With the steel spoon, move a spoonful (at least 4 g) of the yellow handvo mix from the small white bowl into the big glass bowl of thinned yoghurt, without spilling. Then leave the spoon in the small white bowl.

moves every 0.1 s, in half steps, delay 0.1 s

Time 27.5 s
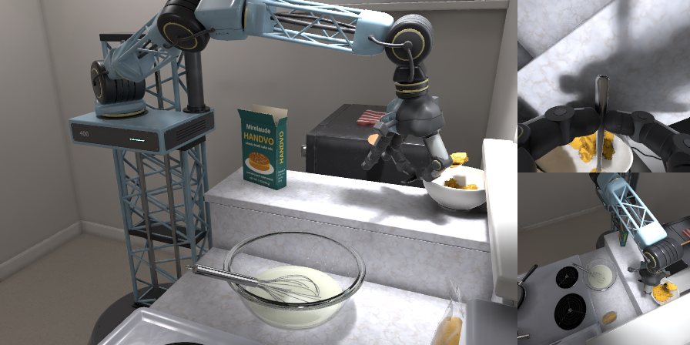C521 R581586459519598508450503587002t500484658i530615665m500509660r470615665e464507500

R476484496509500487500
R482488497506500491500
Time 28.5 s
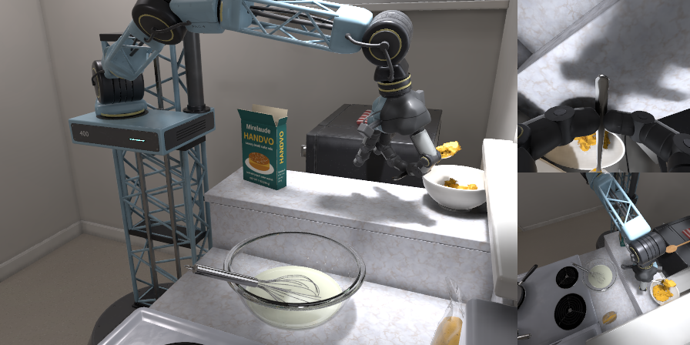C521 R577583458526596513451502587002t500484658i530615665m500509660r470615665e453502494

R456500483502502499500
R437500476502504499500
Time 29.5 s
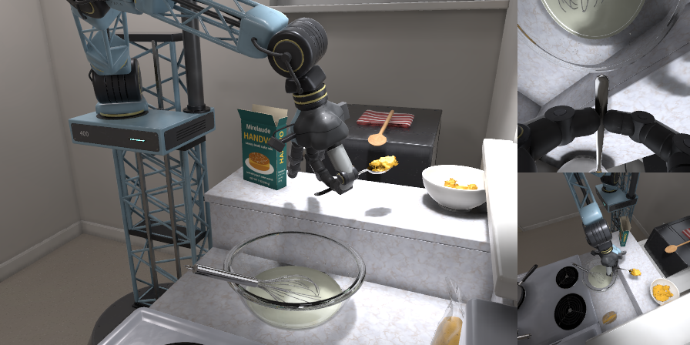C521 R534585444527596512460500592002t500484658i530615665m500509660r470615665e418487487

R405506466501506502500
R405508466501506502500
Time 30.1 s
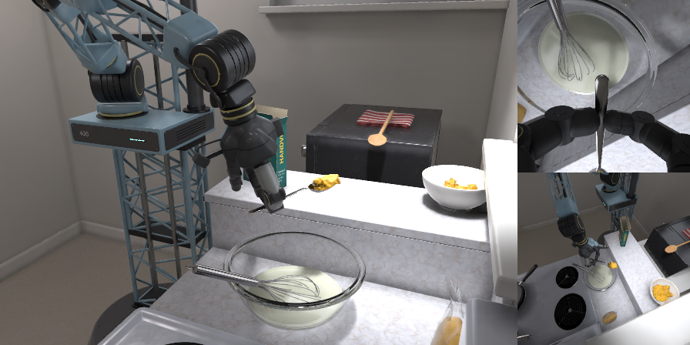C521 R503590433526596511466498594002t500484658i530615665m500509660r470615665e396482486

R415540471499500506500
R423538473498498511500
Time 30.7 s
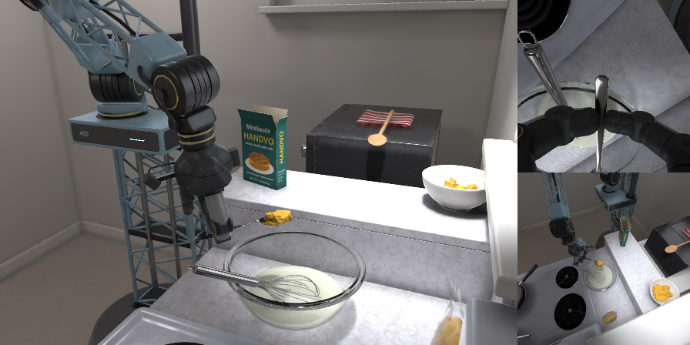C521 R480599425509599506463497593002t500484658i530615665m500509660r470615665e390482486

R513474494484490534500
R518474495482492535500
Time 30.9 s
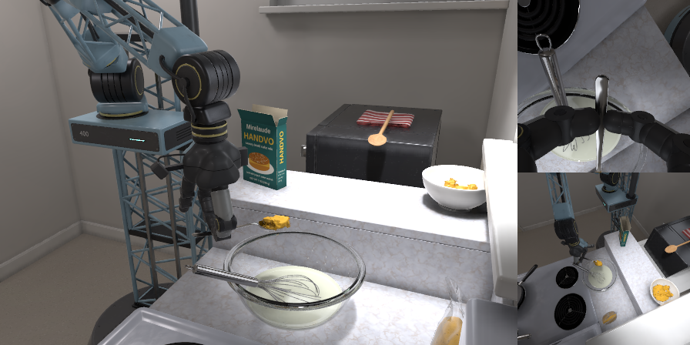C521 R481597424496600501460498592002t500484658i530615665m500509660r470615665e398480488

R522476498482492535500
R526478500482490535500
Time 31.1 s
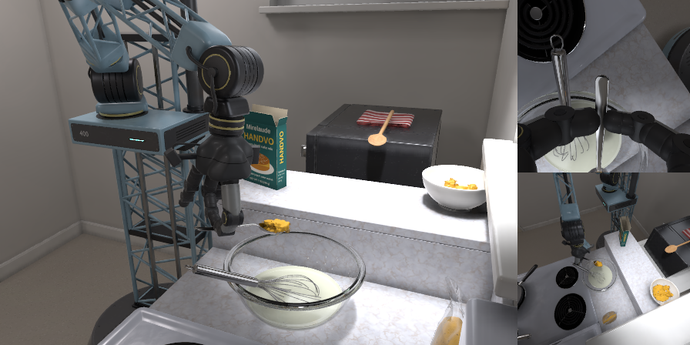C521 R482594423484599495457498590002t500484658i530615665m500509660r470615665e407479490

R527484502481488534500
R531488504480490532500
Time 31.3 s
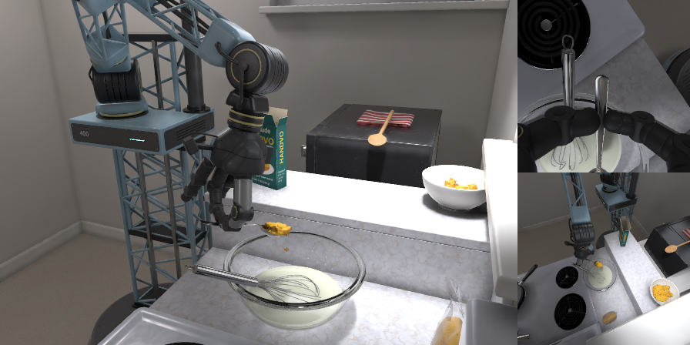C521 R485592423469594487453497588002t500484658i530615665m500509660r470615665e420479493

R532490506480490532500
R535494506480488532500
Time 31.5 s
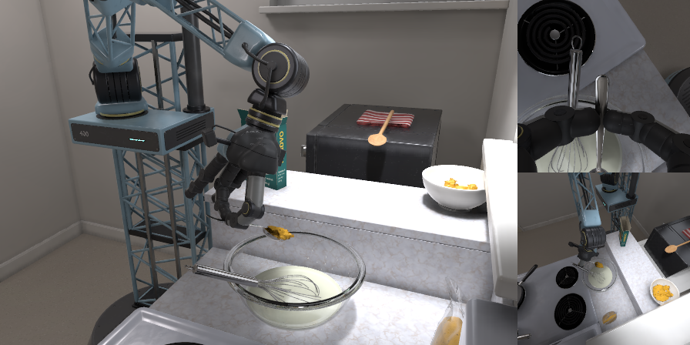C521 R487591423462590481451498587002t500484658i530615665m500509660r470615665e424479494

R535498511477486531500
R536500512476486530500
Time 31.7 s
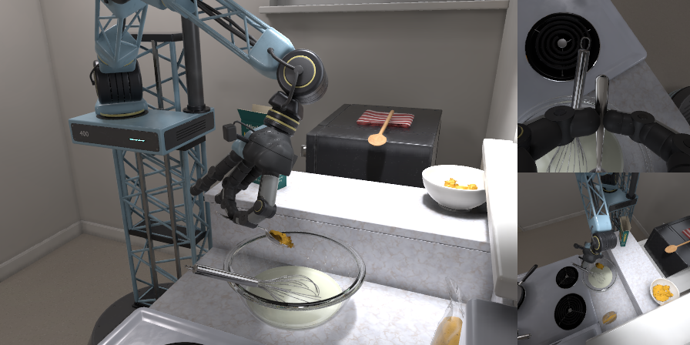C521 R490591423452584473447497585002t500484658i530615665m500509660r470615665e433481496

R537502517476488530500
R538500518476492530500
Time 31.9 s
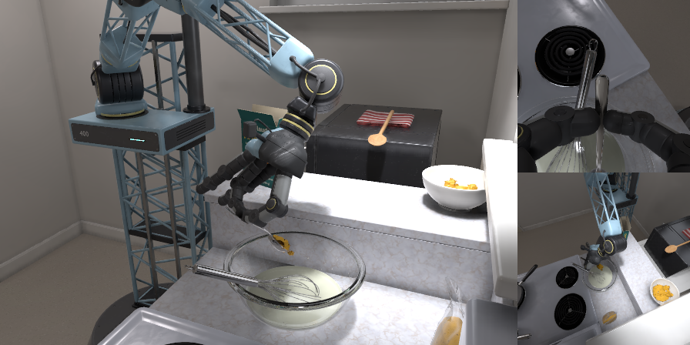C521 R494591424443573462443498582002t500484658i530615665m500509660r470615665e445484500

R538496523476494530500
R537494528476496530500e575540528
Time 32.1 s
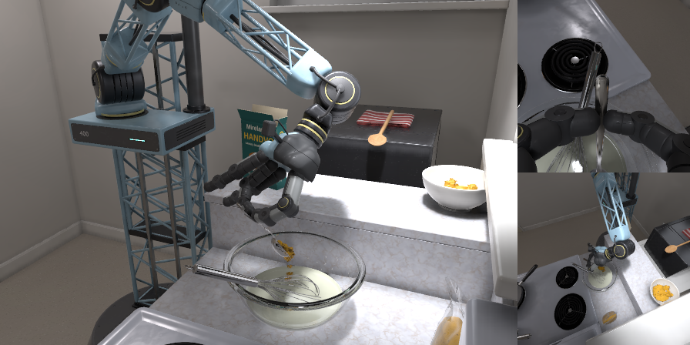C521 R497591426438566457441498581002t500484658i530615665m500509660r470615665e449486502

R534492528476496530500e569542527
R530492524478498526500
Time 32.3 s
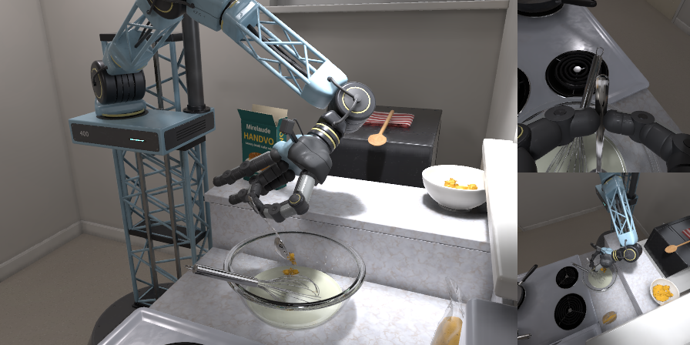C521 R501590429432555451440498580002t500484658i530615665m500509660r470615665e457490505

R522494519483500518500
R513496513489500512500
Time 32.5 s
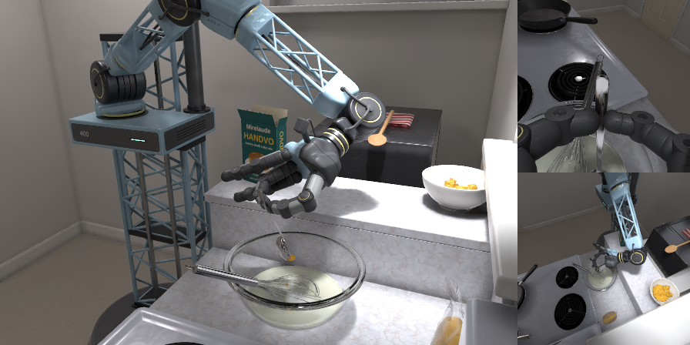C521 R505589431427543446440499580002t500484658i530615665m500509660r470615665e466496508

R506498506
R501500502
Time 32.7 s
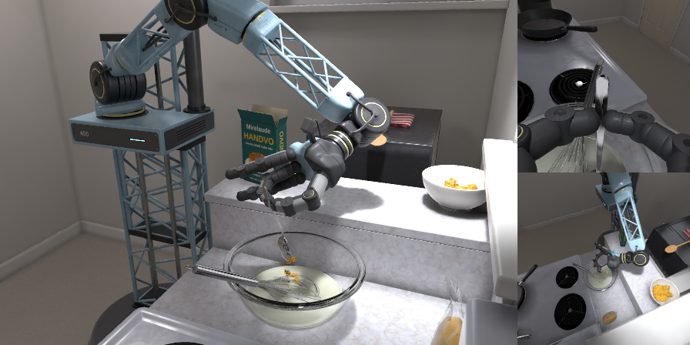C521 R505589432427540445440499580002t500484658i530615665m500509660r470615665e467497509

hold
hold
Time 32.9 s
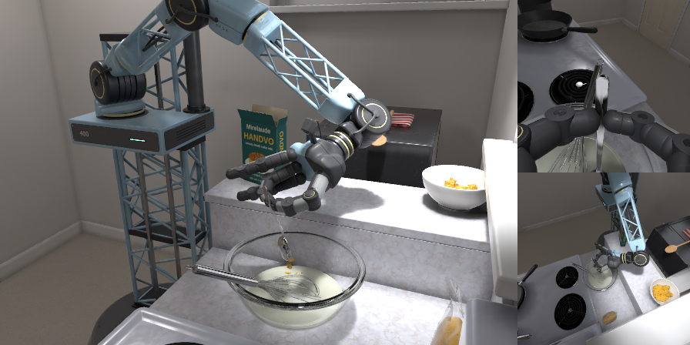C521 R505589432426540445440499580002t500484658i530615665m500509660r470615665e468497509

hold
hold
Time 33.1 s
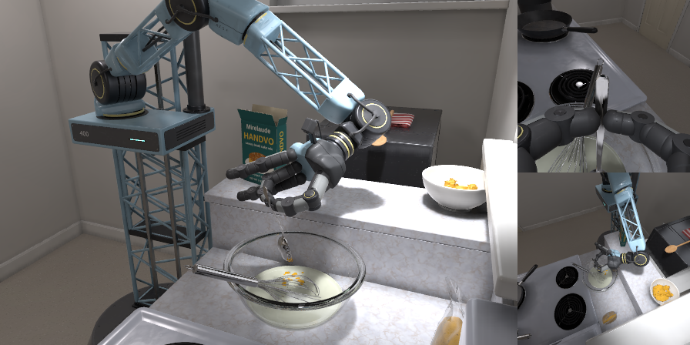C521 R506589432426540445440499580002t500484658i530615665m500509660r470615665e468497509

hold
hold
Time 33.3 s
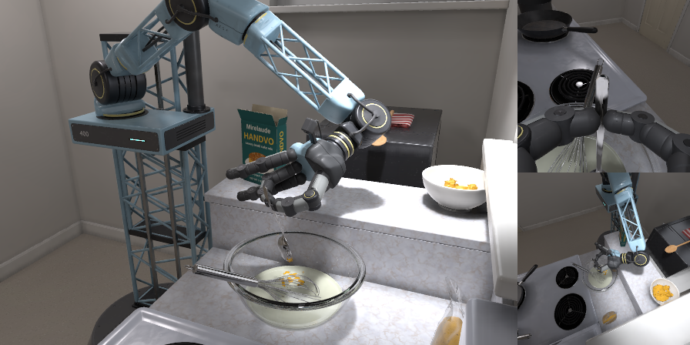C521 R506589432427540445440499580002t500484658i530615665m500509660r470615665e468497509

hold
hold
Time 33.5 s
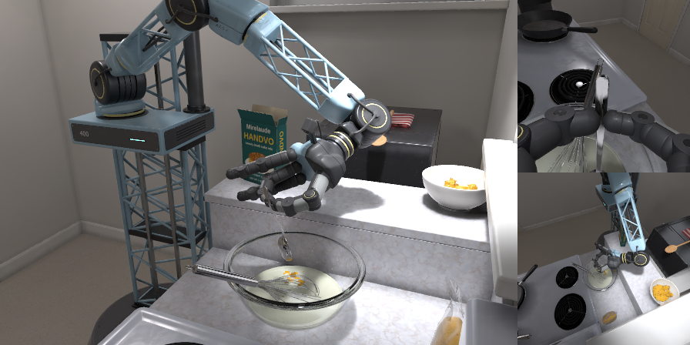C521 R506589432427540445440499580002t500484658i530615665m500509660r470615665e468497509

hold
hold
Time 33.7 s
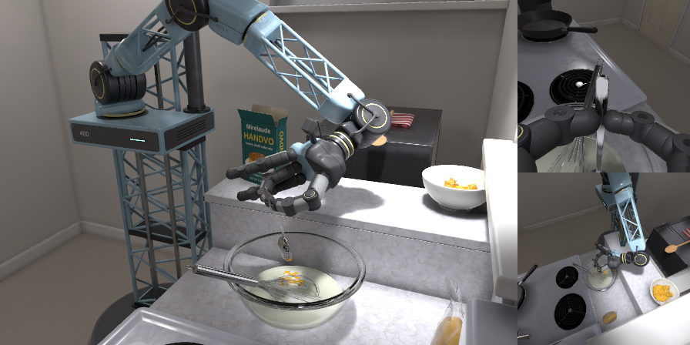C521 R506589432427540445440499580002t500484658i530615665m500509660r470615665e468497509

hold
hold
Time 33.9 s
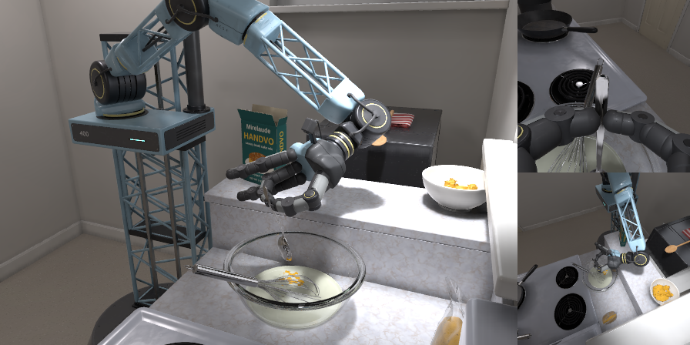C521 R505589432427540445440499580002t500484658i530615665m500509660r470615665e468497509

hold
hold
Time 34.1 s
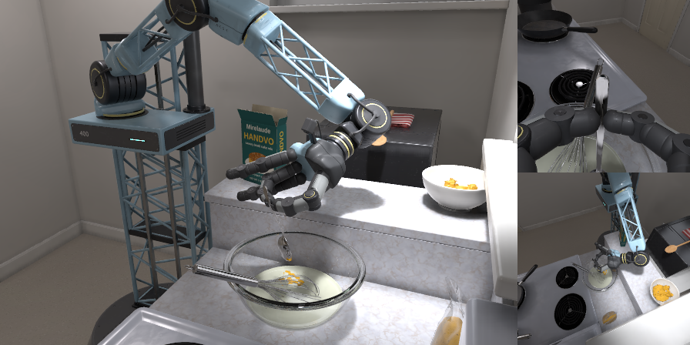C521 R505589432427540445440499580002t500484658i530615665m500509660r470615665e468497509

hold
hold
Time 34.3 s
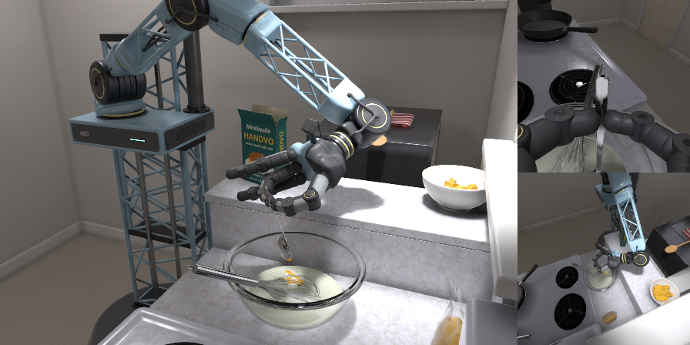C521 R505589432427540445440499580002t500484658i530615665m500509660r470615665e468497509

hold
R488488493504500495500
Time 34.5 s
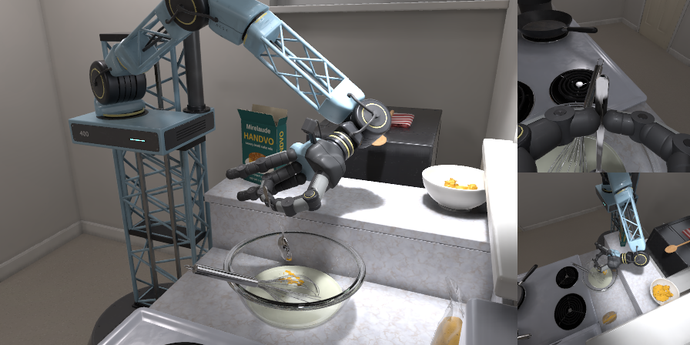C521 R505589432427540445440499580002t500484658i530615665m500509660r470615665e468497509

R476474482510502489500
R455452467518502476500
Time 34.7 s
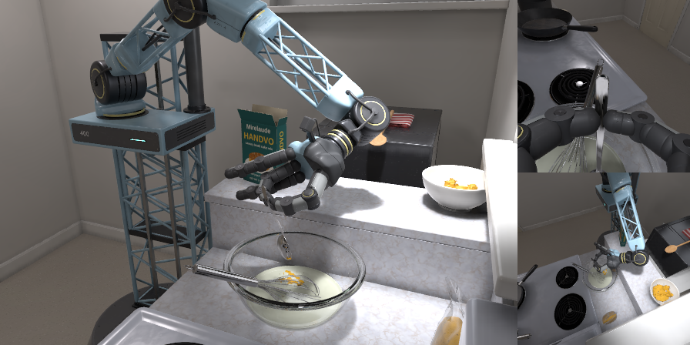C521 R504587431427543446440499580002t500484658i530615665m500509660r470615665e467496509

R446440456524502468500
R459432462528500463500
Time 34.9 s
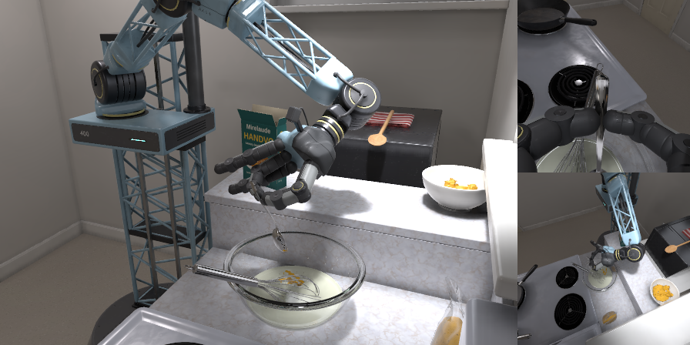C521 R499582427432554450440499580002t500484658i530615665m500509660r470615665e460489507

R488438477528498463500
R531450499520496468500
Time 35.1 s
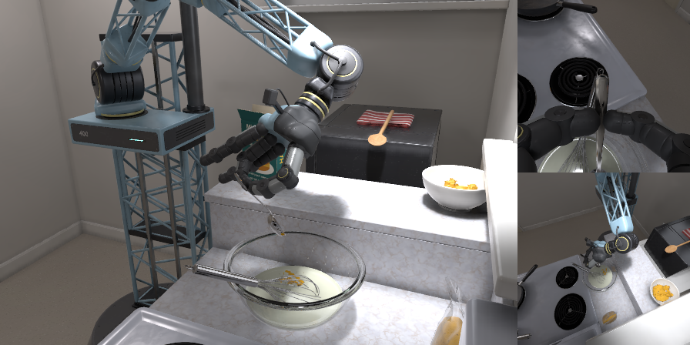C521 R496574423443570458440499580002t500484658i530615665m500509660r470615665e444478505

R561462518512496474500
R579472530508496478500
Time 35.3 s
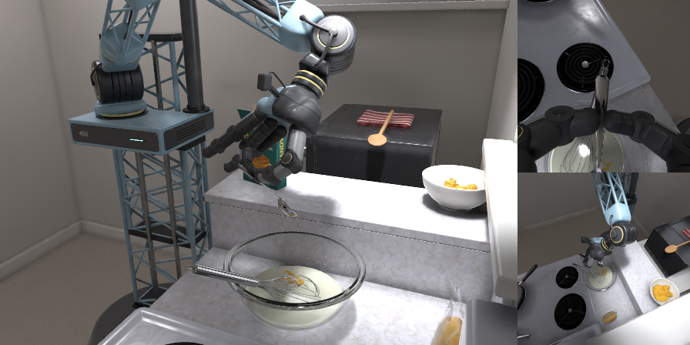C521 R501571424449576460439501579002t500484658i530615665m500509660r470615665e442476505

R581476534506496480500
R583478532504496481500
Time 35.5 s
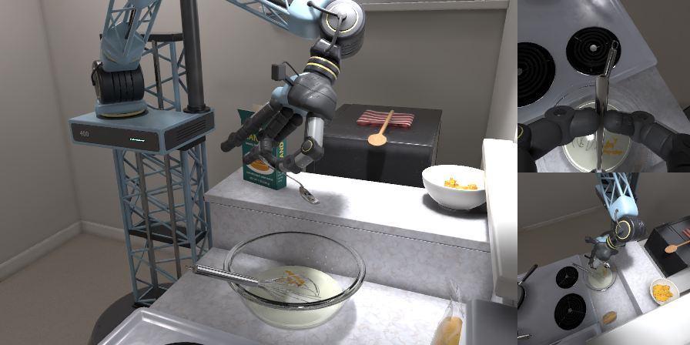C521 R510568427456581461438504578002t500484658i530615665m500509660r470615665e443476506

R587480535504496483500
R590486537502496484500
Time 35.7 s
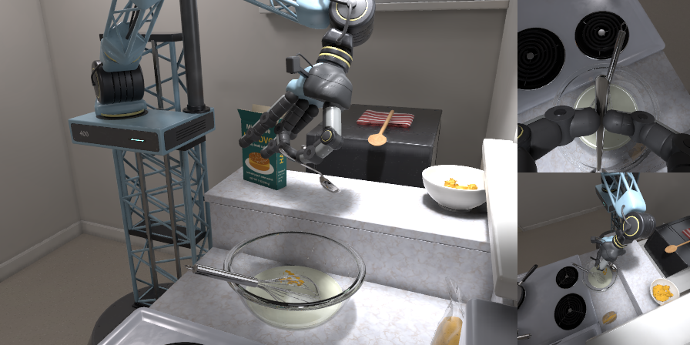C521 R519565430462584462437507578002t500484658i530615665m500509660r470615665e445476507

R592488536500498486500e538522507
R594488535497498488500
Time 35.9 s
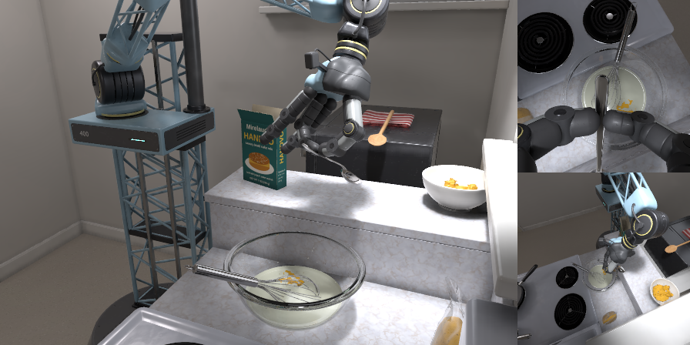C521 R530564434467586462437510577002t500484658i530615665m500509660r470615665e449478508

R597494535495496492500
R598496537494496494500
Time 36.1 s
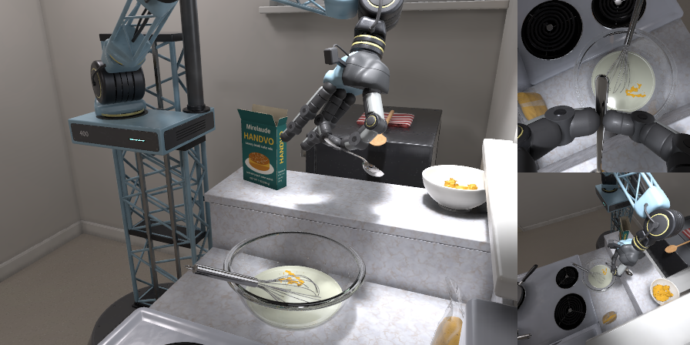C521 R540563438471587460437514576002t500484658i530615665m500509660r470615665e454481509

R598498537494496494500
R598500534492496495500
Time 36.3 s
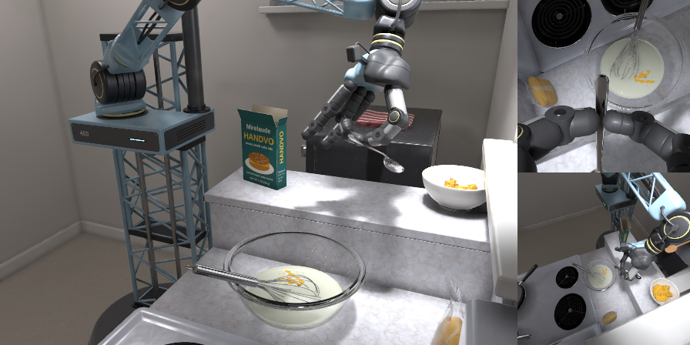C521 R551563442473587459436516575002t500484658i530615665m500509660r470615665e461485512

R598500534491498497500
R598502534491498497500
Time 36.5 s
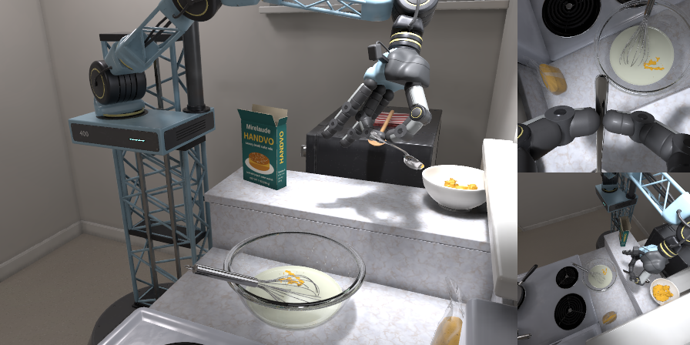C521 R562563445474586456436519574002t500484658i530615665m500509660r470615665e470491515

R593500533491496497500
R568500525
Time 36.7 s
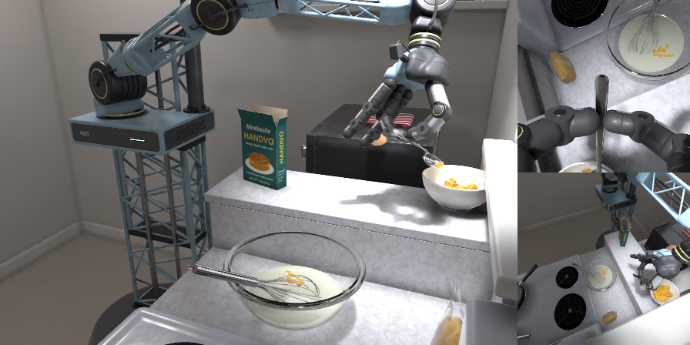C521 R573563449475585454435521573002t500484658i530615665m500509660r470615665e479499520

R544500517496498498500
R519498504
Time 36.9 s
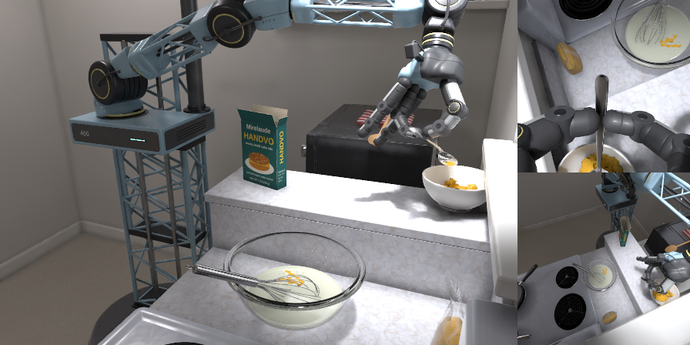C521 R581563451476584452435523572002t500484658i530615665m500509660r470615665e489509526

hold
R498498501
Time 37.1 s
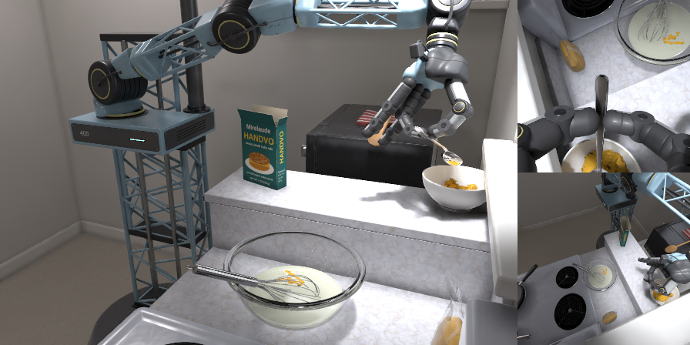C521 R582563451477584452435523572002t500484658i530615665m500509660r470615665e490510527

hold
R500502500
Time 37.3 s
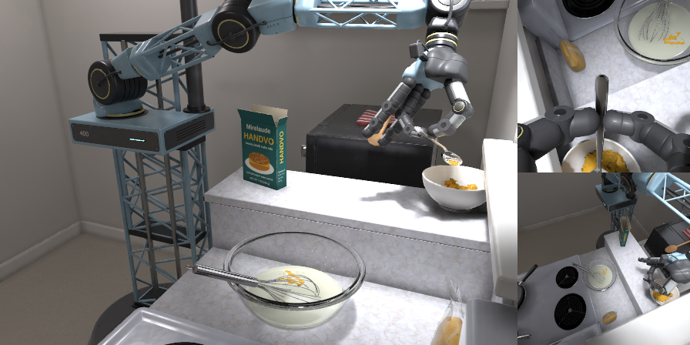C521 R582563451477584451435524572002t500484658i530615665m500509660r470615665e490510527

R503514501
R505530504501502497500
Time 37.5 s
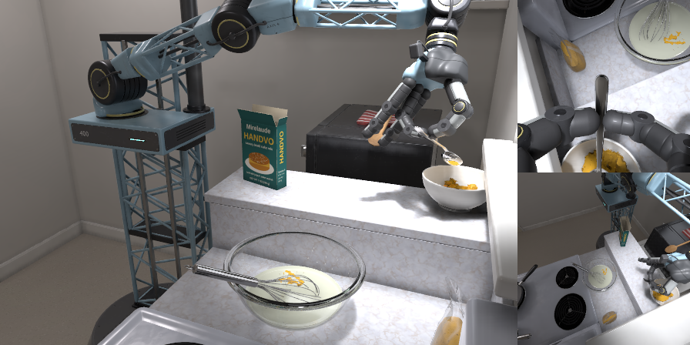C521 R582564451477584451435524572002t500484658i530615665m500509660r470615665e490510527

R509548506504504495500
R509558506507506496500
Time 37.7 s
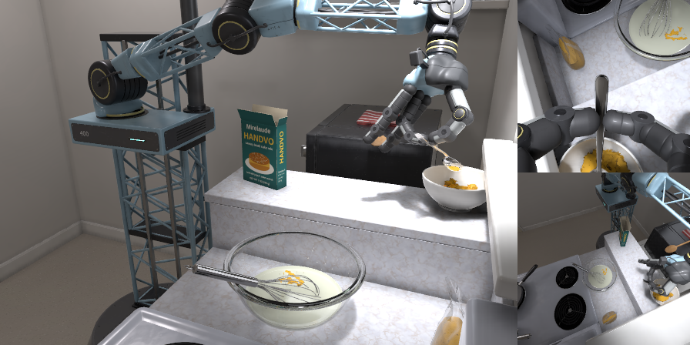C521 R583568452477585452436524573002t500484658i530615665m500509660r470615665e490511527

R512564507507504496500
R510562508506504494500
